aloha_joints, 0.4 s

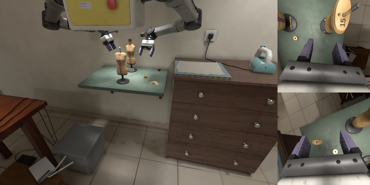R joints 65 29 -95 92 109 -86 72, 380 -89 1056, -67 15 -73, 22 98 0, 78. L joints 53 57 -79 119 -99 60 -40, 395 186 1085, -5 -46 -89, -99 10 0, 52. Torso joints 571. Base. Camera -642 -305 1340, 83 23 -51, 25 -97 -3
[0.926, 1.001, -1.371, 2.076, -1.731, 1.049, -0.703, 0.55, 1.132, 0.508, -1.656, 1.605, 1.908, -1.494, 1.253, 0.84, 0.571, 0.000, 0.000, 0.000]

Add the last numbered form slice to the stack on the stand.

[0.928, 1.015, -1.333, 1.870, -1.566, 1.047, -0.978, 0.55, 1.134, 0.459, -1.742, 1.573, 1.774, -1.550, 1.035, 0.71, 0.574, 0.000, 0.000, 0.000]
